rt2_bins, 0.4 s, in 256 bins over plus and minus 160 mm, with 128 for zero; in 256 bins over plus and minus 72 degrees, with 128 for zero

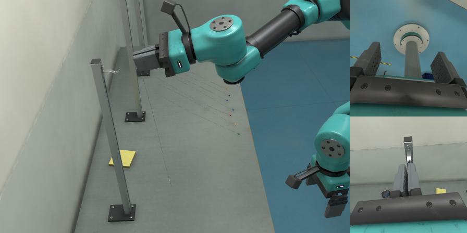R 909 -40 526, 96 -16 -22, -14 -98 11, 4. L 512 138 181, 0 0 -100, 0 -100 0, 94. Camera 930 703 942, -9 -78 -62, -98 16 -6

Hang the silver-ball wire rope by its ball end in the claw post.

0 140 126 138 137 124 126 254 128 128 128 128 128 128 0
